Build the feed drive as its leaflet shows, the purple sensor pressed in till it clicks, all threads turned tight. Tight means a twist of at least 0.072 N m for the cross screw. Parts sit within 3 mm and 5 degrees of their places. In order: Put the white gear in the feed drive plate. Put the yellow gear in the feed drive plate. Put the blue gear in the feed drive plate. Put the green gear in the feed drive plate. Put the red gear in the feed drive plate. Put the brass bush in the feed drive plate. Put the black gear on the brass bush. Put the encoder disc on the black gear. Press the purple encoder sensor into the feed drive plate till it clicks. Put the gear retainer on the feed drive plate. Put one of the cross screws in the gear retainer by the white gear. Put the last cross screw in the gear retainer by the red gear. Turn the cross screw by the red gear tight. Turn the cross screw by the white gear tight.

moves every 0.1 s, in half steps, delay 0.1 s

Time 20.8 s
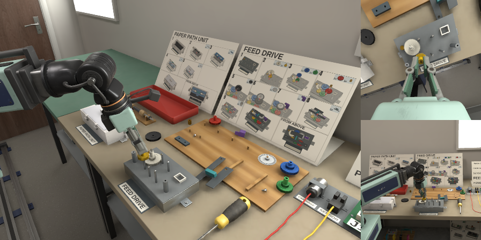C530 R464596385528595510534500406011e424545381

hold
R500506500
R500514500
R500520500
R500524500
R500530500
R500534500
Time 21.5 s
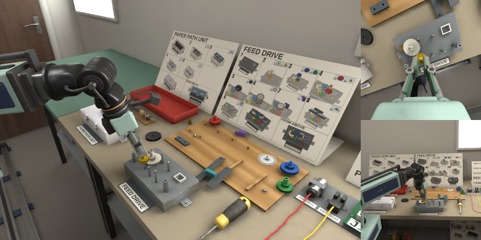C530 R464599385528595510534500406011e423547381

R500538500
R500534500
R500524500
hold
hold
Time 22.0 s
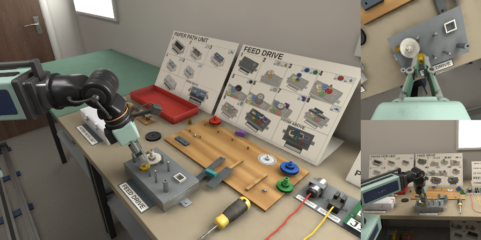C530 R465606385528595510534500406011e423553381

hold
R500500500500500500510
R500500500500500500509
hold
hold
hold
